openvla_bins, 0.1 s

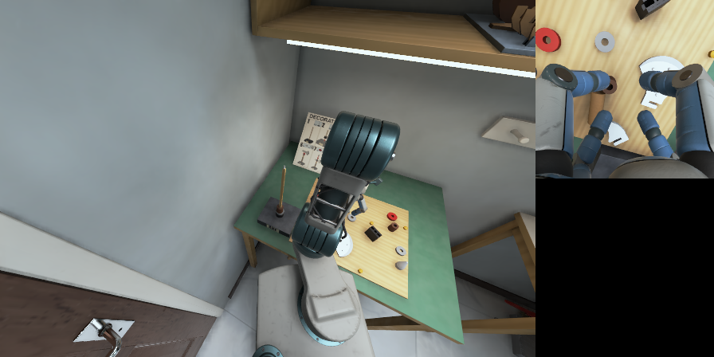R 318 118 728, 19 73 66, -73 55 -40, 54, tips 0 -37 158, 36 0 158, 0 37 158, -36 0 158. Base. Camera 771, 0 -64 -77

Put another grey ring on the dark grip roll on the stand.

139 128 135 128 120 123 86 128 128 128 128 128 128 128 128 128 128 128 128 128 128 128
